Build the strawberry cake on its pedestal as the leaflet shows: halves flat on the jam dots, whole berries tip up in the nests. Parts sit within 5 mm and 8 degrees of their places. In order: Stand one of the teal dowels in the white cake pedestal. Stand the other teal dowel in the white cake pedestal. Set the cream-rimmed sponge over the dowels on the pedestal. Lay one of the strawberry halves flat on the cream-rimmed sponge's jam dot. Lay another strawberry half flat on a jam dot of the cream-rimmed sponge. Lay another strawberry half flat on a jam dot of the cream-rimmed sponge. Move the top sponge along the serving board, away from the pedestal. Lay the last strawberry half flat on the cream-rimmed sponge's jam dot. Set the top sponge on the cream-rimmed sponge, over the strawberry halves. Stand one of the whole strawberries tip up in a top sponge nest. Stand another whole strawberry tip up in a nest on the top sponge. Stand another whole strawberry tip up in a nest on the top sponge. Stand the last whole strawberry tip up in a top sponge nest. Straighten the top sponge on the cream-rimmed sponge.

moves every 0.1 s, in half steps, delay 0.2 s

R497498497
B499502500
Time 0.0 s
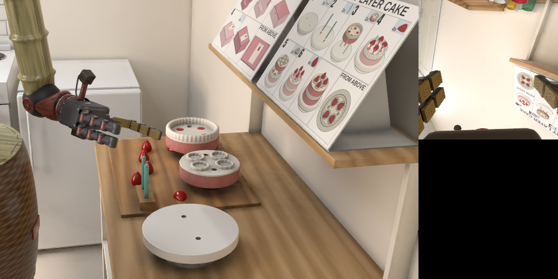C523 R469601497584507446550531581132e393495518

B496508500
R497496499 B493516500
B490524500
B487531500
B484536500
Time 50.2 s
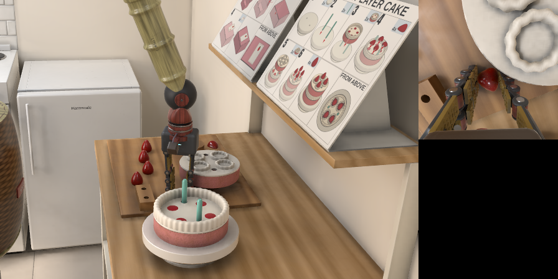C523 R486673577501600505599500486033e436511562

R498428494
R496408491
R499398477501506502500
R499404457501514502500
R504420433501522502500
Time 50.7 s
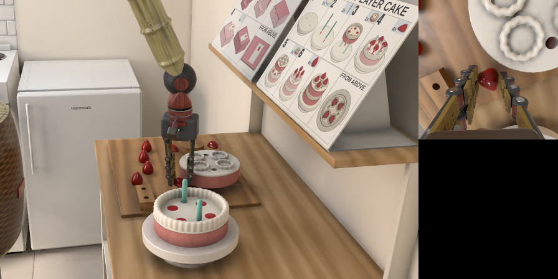C523 R486660577502600505599499486033e430501560

R507436413501530502500
R507446402501534502500
R508450399498536501500
R507458397498538501500
R505468394498538501500
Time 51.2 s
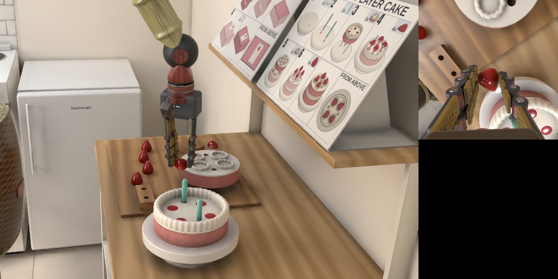C523 R488641559502600506593500464033e422487548

R506478391500538500500
R508488390500538500500
R508494390498536501500
R506498396498534501500
R505498418498528501500
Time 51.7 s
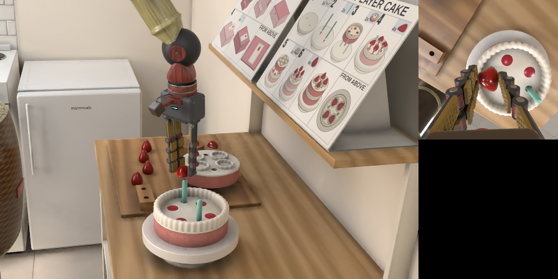C523 R490633531504600505575501434033e419484534

R503498445497518499500
R500498474497510499500
R497498493
hold
R497496503
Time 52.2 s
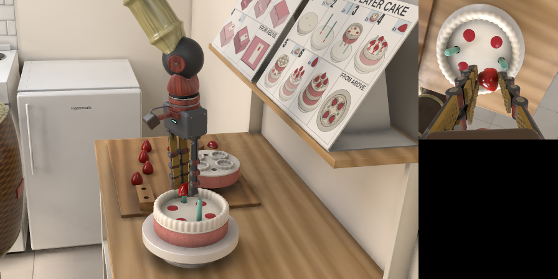C523 R492634512505600504560501420033e420486524

hold
hold
hold
R496496502
hold
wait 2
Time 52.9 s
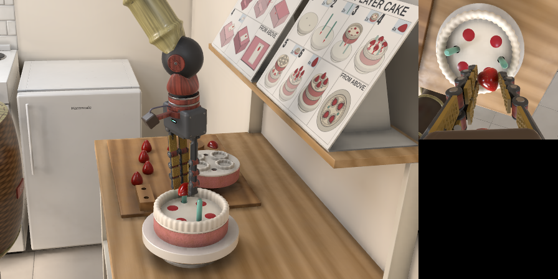C523 R492634512505600503559500420033e419485525

R487506495
R476518489
R481540491
R494556496500498500500
R501558502
R502546504500500500500
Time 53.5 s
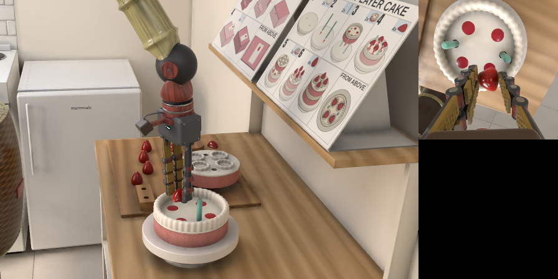C523 R489638510505600503559500420033e420487523

R501530502
R496520502500500500506
R496508502
hold
hold
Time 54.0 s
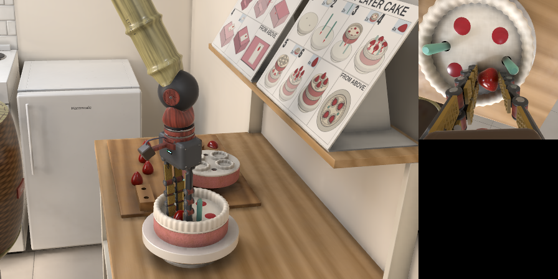C523 R489651511504600504560501420033e427495522

hold
hold
R497478499499502498500
R495456498
R495428498
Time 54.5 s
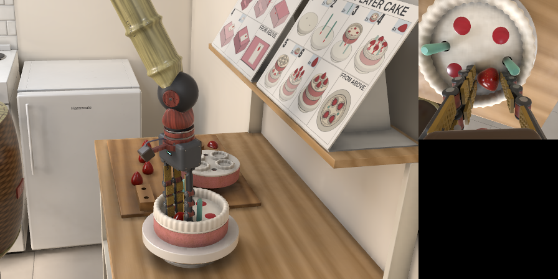C523 R489651511504600504560501420039e427495522

R492412501
R492412523500506500500
R489428552501512502509
R491466582502518504500
R492498601502522504500
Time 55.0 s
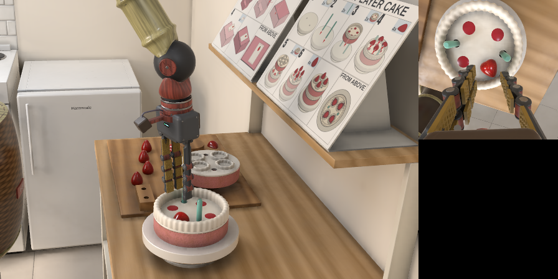C523 R488633512505600503558499418039e417484525

R492516610502524504500
R492516610501524502500
R489516609503524501500
R487514608503524501500
R488514607503522503500
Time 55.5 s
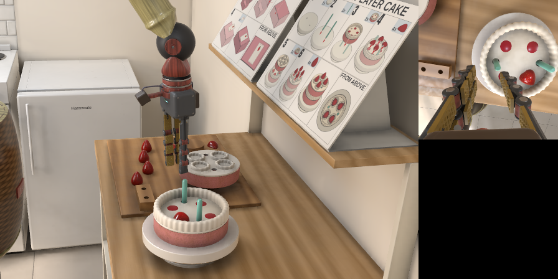C523 R486632537503600502540501409039e416481538

R490514606503522503500
R492516605503524501500
R490516606503524501500
R490516606503524501500
R490514606503524501500
